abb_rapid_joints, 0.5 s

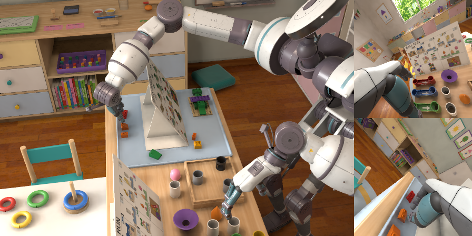R joints -40 133 44 80 -86 99 -50, 716 -513 77, -28 10 -95, -35 -94 0, 1, tips 21 42 153, 24 74 155, 9 54 93. L joints 106 70 -59 126 65 -84 53, 661 299 273, 0 0 -100, -100 0 0, 119, tips 22 14 152, 30 -130 154, 6 -130 154. Torso joints 364. Camera 1243 889 1255, -39 -67 -63, -85 52 -2
T_ROB_R: MoveAbsJ [-39.5,133.3,44.4,79.7,-86.0,99.3,-49.9], vmax, fine, tool0;
T_ROB_R: g_MoveTo 1.3;
T_ROB_R: Set_thumb [21.1,42.1,153.2];
T_ROB_R: Set_index [23.8,74.1,155.1];
T_ROB_R: Set_middle [8.8,53.6,92.7];
T_ROB_L: MoveAbsJ [105.6,69.8,-58.7,126.4,64.8,-83.8,52.9], vmax, fine, tool0;
T_ROB_L: g_MoveTo 119.0;
T_ROB_L: Set_thumb [21.5,13.5,151.9];
T_ROB_L: Set_index [29.9,-129.7,153.6];
T_ROB_L: Set_middle [5.8,-130.2,154.5];
Set_torso [364.5];

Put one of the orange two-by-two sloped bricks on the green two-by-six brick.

T_ROB_R: MoveAbsJ [-38.5,131.8,43.9,83.8,-88.6,96.8,-46.2], vmax, fine, tool0;
T_ROB_R: g_MoveTo 14.2;
T_ROB_R: Set_thumb [21.1,32.3,153.2];
T_ROB_R: Set_index [22.7,83.8,155.1];
T_ROB_R: Set_middle [8.8,53.9,92.6];
T_ROB_L: MoveAbsJ [105.6,69.8,-58.7,126.3,64.7,-83.7,52.9], vmax, fine, tool0;
